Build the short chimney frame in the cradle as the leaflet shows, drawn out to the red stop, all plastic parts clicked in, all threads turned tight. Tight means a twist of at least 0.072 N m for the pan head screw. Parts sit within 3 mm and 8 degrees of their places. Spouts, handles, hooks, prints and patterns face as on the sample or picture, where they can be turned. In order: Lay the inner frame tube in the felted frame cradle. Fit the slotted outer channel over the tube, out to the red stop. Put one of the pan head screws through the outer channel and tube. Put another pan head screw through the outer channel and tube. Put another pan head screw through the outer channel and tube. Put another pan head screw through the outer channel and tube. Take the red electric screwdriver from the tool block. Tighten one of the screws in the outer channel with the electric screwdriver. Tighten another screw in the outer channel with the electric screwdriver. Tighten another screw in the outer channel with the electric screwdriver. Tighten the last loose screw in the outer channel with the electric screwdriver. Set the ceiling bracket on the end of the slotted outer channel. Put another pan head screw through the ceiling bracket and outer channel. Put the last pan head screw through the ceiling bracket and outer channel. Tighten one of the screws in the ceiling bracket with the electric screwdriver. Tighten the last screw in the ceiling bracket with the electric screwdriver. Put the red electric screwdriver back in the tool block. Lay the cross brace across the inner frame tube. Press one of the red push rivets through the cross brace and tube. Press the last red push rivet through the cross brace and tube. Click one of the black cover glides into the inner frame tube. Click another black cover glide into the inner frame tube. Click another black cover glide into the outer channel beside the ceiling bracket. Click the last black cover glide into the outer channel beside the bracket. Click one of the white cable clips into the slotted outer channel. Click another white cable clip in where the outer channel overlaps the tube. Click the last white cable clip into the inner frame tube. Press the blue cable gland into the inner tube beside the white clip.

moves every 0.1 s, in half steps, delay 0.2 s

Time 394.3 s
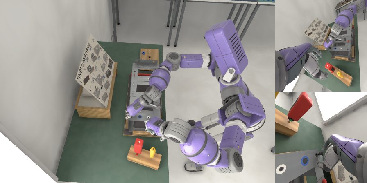C551 R495760411469592523426492433005t518532606i518560608m506545564r490542557e561716484 L525703354500600500564500423060t515491624i524416625m506416625r490460566e595699321

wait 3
R500506498502500498500
R500512498
R500512498502500498500
R498508498
R500508500
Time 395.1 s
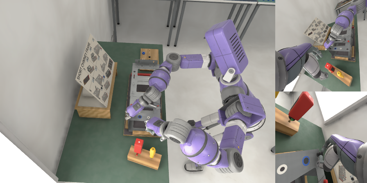C551 R495761411471593524426494433005t518532606i518560608m506545564r490542557e561717483 L525703354500600500564500423060t515491624i524416625m506416625r490460566e595699321

R500508500
R500506500
hold
hold
hold
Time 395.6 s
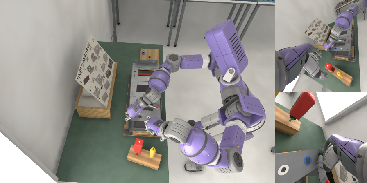C551 R495763410471593524426494433005t518532606i518560608m506545564r490542557e561717482 L525703354500600500564500423060t515491624i524416625m506416625r490460566e595699321

Rt500501499i501498499
Rt500499500i500499500
Ri500501500
Rt500498500i499502500
Rt500498500
Rt500497500i500503499
Rt500497500i500504500m500500502r500500501
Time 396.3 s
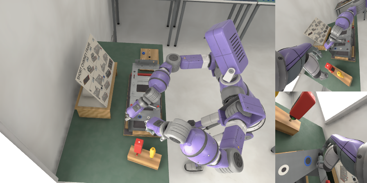C551 R495763410471593524426494433008t518531607i518562608m506545564r490542557e561717482 L525703354500600500564500423060t515491624i524416625m506416625r490460566e595699321

Ri500504500m500499505r500499505
Rm500499507r500498506
Rm500499507r500499505
Rr500499504
Rm500500503
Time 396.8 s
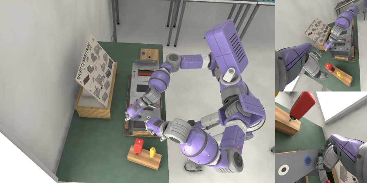C551 R495763411471593524426494433013t518527606i518566608m506544570r490541562e561717482 L525703354500600500564500423060t515491624i524416625m506416625r490460566e595699321

hold
Rr500500501
hold
R500496500498500496500
R498490502493500491500
R496486500486498483500
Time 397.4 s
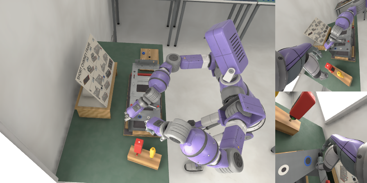C551 R495763410472593524426495433013t518527606i518567608m506543574r490540566e561717482 L525703354500600500564500423060t515491624i524416625m506416625r490460566e595699321

R494486499482498478500
R489490495479500476500
R487494489479500476500
R487498487482498480500
R489500489486498483500e502494478
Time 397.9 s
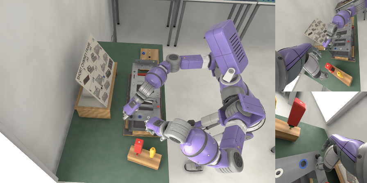C551 R494760409491599508426498433013t518527606i518567608m506543574r490540566e561718481 L525703354500600500564500423060t515491624i524416625m506416625r490460566e595699321

R491506495491500489500e500492484
R496512496e499496492
R500518500
R500518500500500500500
R498524502t500500501
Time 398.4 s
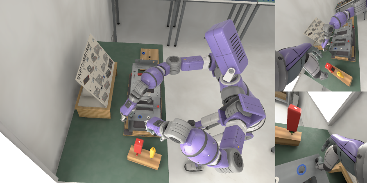C551 R492762407500600500426500433012t518528606i518567608m506543574r490540566e561717477 L525703354500600500564500423060t515491624i524416625m506416625r490460566e595699321

R498530500
R498532500
Rt500499504 L494502499
hold
Rt501498505
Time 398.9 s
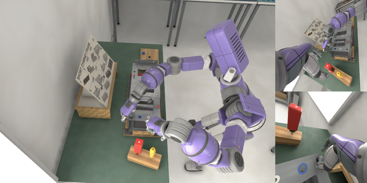C551 R493763407500600500426500433011t517529603i518567608m506543574r490540566e561718477 L526703354500600500564500423060t515491624i524416625m506416625r490460566e595699321

Rt501497506
hold
Rt501497506
R496512500t501495506i500501499
R496482500t501494507e498482504
R500456516t501494506e499468526
R508444541500502504500t500497501
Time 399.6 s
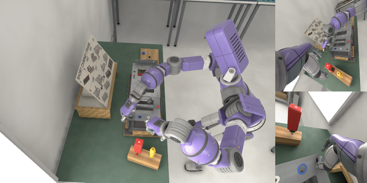C551 R492761407501600501426501433014t518526608i518567607m506543574r490540566e561716477 L525704354500600500564500423060t515491624i524416625m506416625r490460566e595699321

R517454567500504504500t499502497
R521466586502506504500t499503496
R522476596502506504500
R524482600504504504500e520488600
R524486602504504504500e528488598
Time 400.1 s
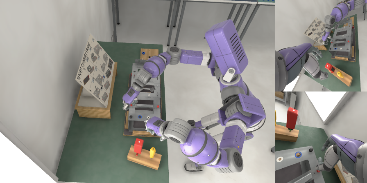C551 R496750426497600502423499436014t517526607i518568607m506544574r490540566e562711499 L525703354500600500564500423060t515491624i524416625m506416625r490460566e595699321

R524490600504506504500e531492587
R522490602504506504500e539496588
R522490602504504502500e543498582
R523488604504504502500e548498580
R522486600504504504500e552498573
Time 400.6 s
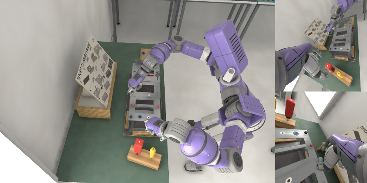C551 R503747454493600506421498439014t517526607i518568607m506544574r490540566e572709524 L525703354500600500564500423060t515491624i524416625m506416625r490460566e595699321

R522488602504504504500e551498565
R522488598504504504500e554498561
R522488600504504504500e556500557
R520484600504504504500e557496550
R520486598504504504500
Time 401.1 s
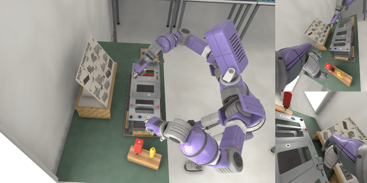C551 R509743482488599510418496442014t517526607i518568607m506544574r490540566e587709542 L525703354500600500564500423060t515491624i524416625m506416625r490460566e595699321

R520484600504504504500
R522492602506504503500
R520490600504504504500
R522498600504504504500
R522510598506506503500
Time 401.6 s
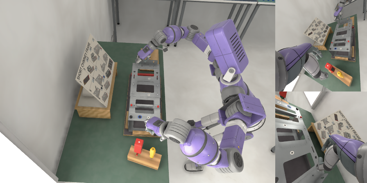C551 R515739510485598515417495445014t517526607i518568607m506544574r490540566e604710554 L525703354500600500564500423060t515491624i524416625m506416625r490460566e595699321

R522522600506508503500
R524534596505508506500
R525548588505508506500
R524560580506510503500
R523570572506510503500
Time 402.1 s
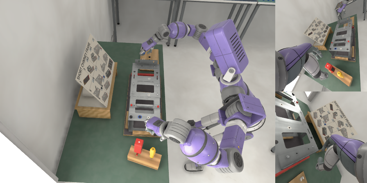C551 R521747536482596520413494451014t517526607i518568607m506544574r490540566e620713560 L525703354500600500564500423060t515491624i524416625m506416625r490460566e595699321

R523580566506510503500
R522584560506510503500
R520586554507510505500
R519590550504510504500
R519588548504510504500
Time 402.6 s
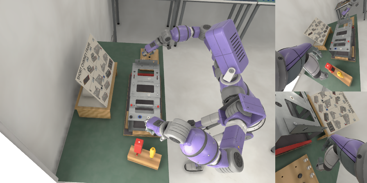C551 R527768554480594527409493459014t517526607i518568607m506544574r490540566e631715562 L525703354500600500564500423060t515491624i524416625m506416625r490460566e595699321

R519588544504510504500
R518588540504508502500
R511574529504506502500
R506556518
R503534508
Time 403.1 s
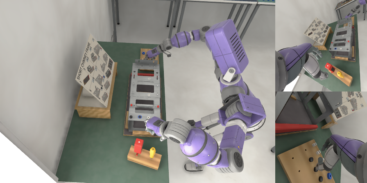C551 R532792566481593532406493466014t517526607i518568607m506544574r490540566e631719562 L525703354500600500564500423060t515491624i524416625m506416625r490460566e595699321

R502514502
hold
hold
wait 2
R500514502
R500526502
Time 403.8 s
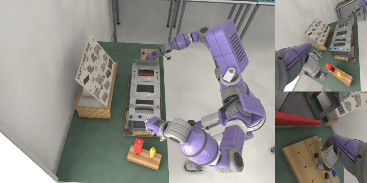C551 R532796567481593533406492466014t517526607i518568607m506544574r490540566e630720561 L525703354500600500564500423060t515491624i524416625m506416625r490460566e595699321

R500526500500502500500
R500518500
R500510500
hold
hold
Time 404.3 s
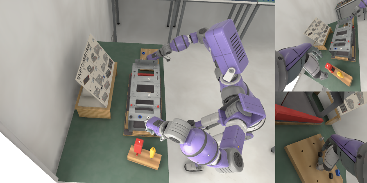C551 R532801567481593533406492467014t517526607i518568607m506544574r490540566e628722561 L525703354500600500564500423060t515491624i524416625m506416625r490460566e595699321

Rt501504500i500496501 L500500500
hold
Ri500495500
Rt500502500i500494500
Rt500502500
Rt500502500i500495500
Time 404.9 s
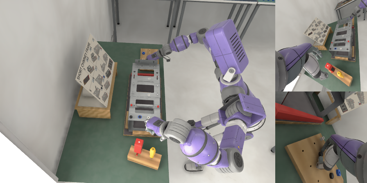C551 R532801567481593533406492467008t517530606i518563608m506543574r490540566e628722561 L525703354500600500564500423060t515491624i524416625m506416625r490460566e595699321

Rt500503500i500500499
Rt501500499i501497498
Rt501502498i501495497m500500497r500500497
hold
Rt500503499m500500497r500500497
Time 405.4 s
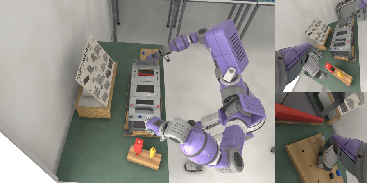C551 R532801567481593533406492467006t517531606i518561608m506543574r490540566e628722561 L525703354500600500564500423060t515491624i524416625m506416625r490460566e595699321

Rm500500497r500500497
Rm500500497r500500497
Rm500500497r500500497
Rm500500497r500501497
hold
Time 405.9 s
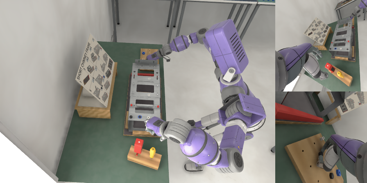C551 R532801567481593533406492467004t518532606i518560608m506544569r490540561e628722561 L525703354500600500564500423060t515491624i524416625m506416625r490460566e595699321

Rm500500497
Rm500501498r500501499
hold
R500498500
R500490500
R500482500
R500478500
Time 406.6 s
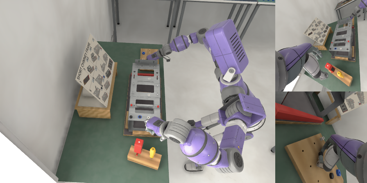C551 R532801567481593533406492467005t518532606i518560608m506545565r490542558e629721561 L525703354500600500564500423060t515491624i524416625m506416625r490460566e595699321

R500466498
R499446494
R499426490
R500410482
R501402472
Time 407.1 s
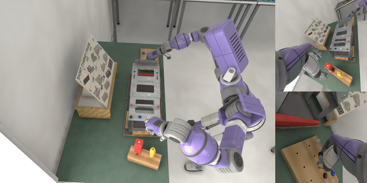C551 R532791566481593533406492467005t518532606i518560608m506545565r490542558e633718562 L525703354500600500564500423060t515491624i524416625m506416625r490460566e595699321

R500406464500502500500
R499406452
R500414444498502498500
R500420436498504498500
R498426426500504500500
